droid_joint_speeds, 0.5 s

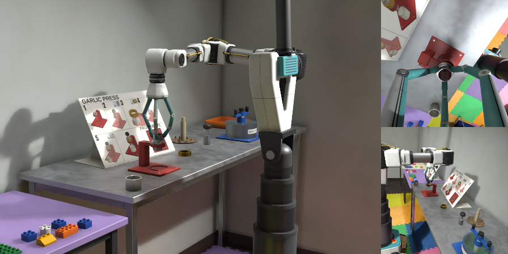R joints 99 13 -92 114 95 -87 -76, 449 111 140, 0 0 -100, -100 4 0, 33, tips 0 -22 199, 20 12 198, -20 12 199. Torso joints 322. Base. Camera -744 1829 551, 51 -84 -18, -85 -52 1

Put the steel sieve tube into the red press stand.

[0.10, 0.12, 0.12, 0.05, 0.15, -0.10, -0.03, 0.68, 0.000, -0.029, 0.001, 0.025, 0.013, 0.002, -0.025, 0.013, 0.001, 0.000, 0.000, 0.000, 0.000]
